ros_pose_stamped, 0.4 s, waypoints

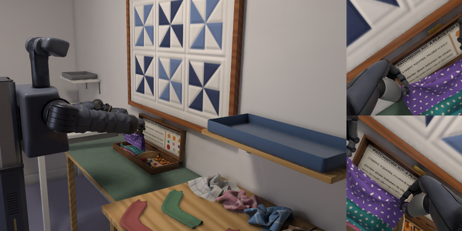R 633 194 153, 41 13 -90, 90 7 43, 0, tips 15 39 124, 16 53 125, 7 45 63, -10 43 56, -22 42 51. L 638 379 172, 41 -15 -90, -90 9 -43, 0, tips 16 -40 123, 17 -54 124, 6 -45 63, -10 -43 56, -22 -41 51. Base. Camera -282 -1462 705, 55 80 -23, 82 -57 1
right_pose: {position: {x: 0.6330, y: 0.1945, z: 0.1533}, orientation: {x: 0.654, y: 0.723, z: 0.192, w: 0.113}}
right_gripper: {position: 0.0000}
right_thumb: {thumb_x: 0.0146, thumb_y: 0.0387, thumb_z: 0.1238}
right_index: {index_x: 0.0165, index_y: 0.0528, index_z: 0.1250}
right_middle: {middle_x: 0.0067, middle_y: 0.0450, middle_z: 0.0630}
right_ring: {ring_x: -0.0098, ring_y: 0.0434, ring_z: 0.0561}
right_little: {little_x: -0.0215, little_y: 0.0420, little_z: 0.0509}
left_pose: {position: {x: 0.6381, y: 0.3791, z: 0.1723}, orientation: {x: -0.643, y: 0.732, z: -0.199, w: 0.107}}
left_gripper: {position: 0.0000}
left_thumb: {thumb_x: 0.0162, thumb_y: -0.0400, thumb_z: 0.1230}
left_index: {index_x: 0.0175, index_y: -0.0542, index_z: 0.1240}
left_middle: {middle_x: 0.0063, middle_y: -0.0452, middle_z: 0.0629}
left_ring: {ring_x: -0.0098, ring_y: -0.0434, ring_z: 0.0564}
left_little: {little_x: -0.0220, little_y: -0.0414, little_z: 0.0514}
base: {forward: 0.0000, left: 0.0000, turn_left: 0.000}

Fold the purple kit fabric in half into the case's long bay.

right_pose: {position: {x: 0.6808, y: 0.1926, z: 0.1291}, orientation: {x: 0.647, y: 0.717, z: 0.217, w: 0.137}}
right_thumb: {thumb_x: 0.0166, thumb_y: 0.0527, thumb_z: 0.1188}
right_index: {index_x: 0.0185, index_y: 0.0414, index_z: 0.1205}
right_middle: {middle_x: 0.0067, middle_y: 0.0450, middle_z: 0.0628}
right_ring: {ring_x: -0.0101, ring_y: 0.0428, ring_z: 0.0568}
right_little: {little_x: -0.0211, little_y: 0.0419, little_z: 0.0507}
left_pose: {position: {x: 0.6873, y: 0.3776, z: 0.1501}, orientation: {x: -0.637, y: 0.726, z: -0.224, w: 0.131}}
left_thumb: {thumb_x: 0.0168, thumb_y: -0.0504, thumb_z: 0.1191}
left_index: {index_x: 0.0187, index_y: -0.0445, index_z: 0.1200}
left_middle: {middle_x: 0.0063, middle_y: -0.0452, middle_z: 0.0627}
left_ring: {ring_x: -0.0099, ring_y: -0.0436, ring_z: 0.0562}
left_little: {little_x: -0.0214, little_y: -0.0416, little_z: 0.0517}
